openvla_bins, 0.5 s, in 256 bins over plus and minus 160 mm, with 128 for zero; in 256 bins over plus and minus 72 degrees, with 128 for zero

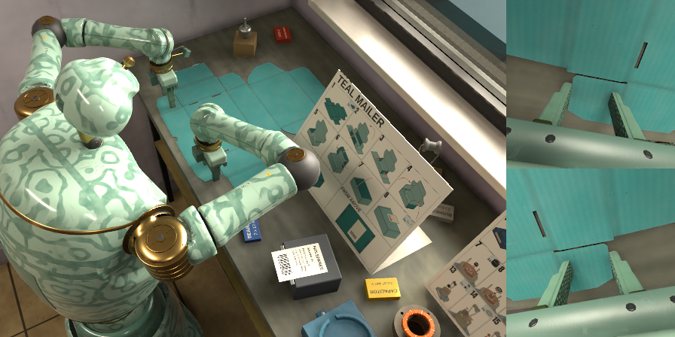R -116 1 1381, -3 56 83, 47 74 -48, 51. L -262 -220 1549, 3 63 77, 45 68 -58, 52. Base. Camera 1116, 0 -60 -80

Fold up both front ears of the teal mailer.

119 139 120 128 125 124 117 108 144 116 128 125 124 116 128 128 128
